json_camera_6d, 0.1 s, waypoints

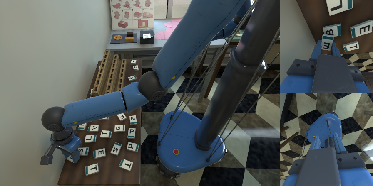R 241 -158 1064, -2 67 74, 67 -54 51, 44. L -269 254 607, -5 78 62, 92 28 -28, 31. Base. Camera 1489, -5 -68 -73
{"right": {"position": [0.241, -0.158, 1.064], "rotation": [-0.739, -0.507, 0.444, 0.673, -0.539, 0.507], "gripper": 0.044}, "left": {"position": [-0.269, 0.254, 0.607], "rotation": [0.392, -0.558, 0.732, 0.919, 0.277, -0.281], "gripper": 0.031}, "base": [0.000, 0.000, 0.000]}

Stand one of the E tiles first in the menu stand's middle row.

{"right": {"position": [0.241, -0.159, 1.064], "rotation": [-0.735, -0.515, 0.442, 0.678, -0.533, 0.507], "gripper": 0.044}, "left": {"position": [-0.256, 0.208, 0.627], "rotation": [0.489, -0.365, 0.792, 0.854, 0.386, -0.349], "gripper": 0.016}, "base": [0.000, 0.000, 0.000]}
